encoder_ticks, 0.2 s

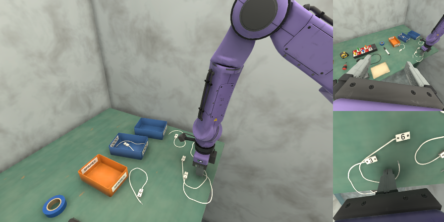R joints 132 26 -29 121 45 -10 136, 308 -453 12, 0 0 -100, -56 -83 0, 0. L joints 127 51 71 121 101 34 -15, 487 6 402, 40 -75 -52, -92 -36 -19, 94. Torso joints 778. Camera 516 -58 540, -16 -85 -51, -98 18 0
3551,2346,1720,3423,2559,1936,3601,0,3492,2630,2852,3420,3192,2433,1874,94,778

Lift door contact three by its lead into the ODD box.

3548,2350,1722,3422,2558,1941,3598,0,3492,2629,2853,3419,3192,2433,1874,94,778
